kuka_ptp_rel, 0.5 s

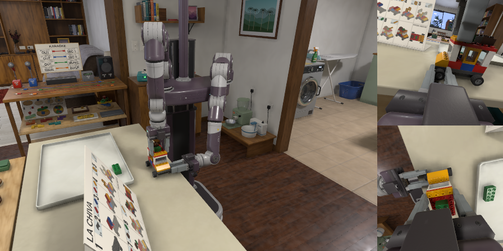R joints 26 30 36 117 -1 -3 -24, 291 -305 110, 0 0 -100, -3 -100 0, 63. L joints -40 99 41 21 -52 -79 14, 326 -260 22, -1 -100 1, -100 1 -1, 27. Torso joints 793. Base. Camera 1193 -638 662, -80 43 -41, 47 88 1

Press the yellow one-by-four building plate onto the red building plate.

R: PTP_REL {A1 0.03, A2 -1.06, A3 -0.35, A4 0.72, A5 0.37, A6 0.63, A7 -0.43}
R: GRIP(76.9)
L: PTP_REL {A1 -0.06, A2 -0.06, A3 0.18, A4 0.01, A5 0.19, A6 -0.13, A7 -0.19}
L: GRIP(55.9)
